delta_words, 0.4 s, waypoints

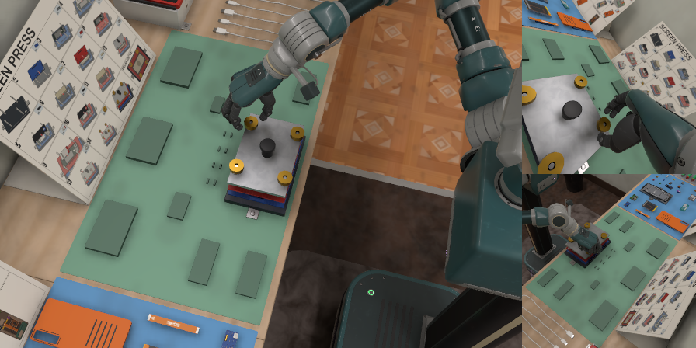R -1 955 673, 1 100 0, -96 1 -28, 38, tips 15 20 124, 23 74 126, 6 73 126, -10 40 66, -21 39 59. Base. Camera 1051, 2 87 49, 100 -2 0

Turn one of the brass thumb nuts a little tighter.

R right 1 down 11 tipaway 0 close 1t499500500i500500500m500500500r500500500l500500500 B500500500
